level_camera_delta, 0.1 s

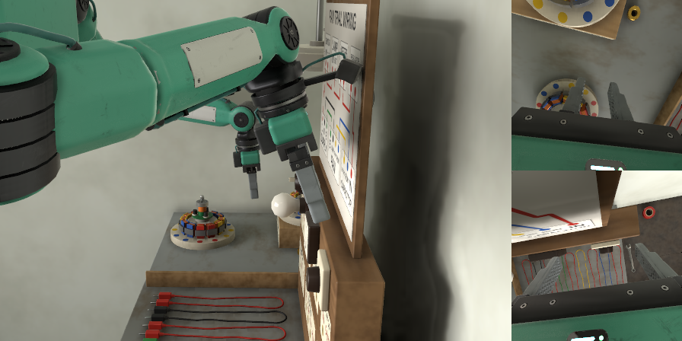R 79 244 681, 35 94 0, -1 0 -100, 110. L -1 496 1410, 11 99 1, 5 0 -100, 35. Base. Camera 653, 0 30 96, 100 -1 0

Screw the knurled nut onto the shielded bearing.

R500500500500500500500 L540502483499451504500 B500500500
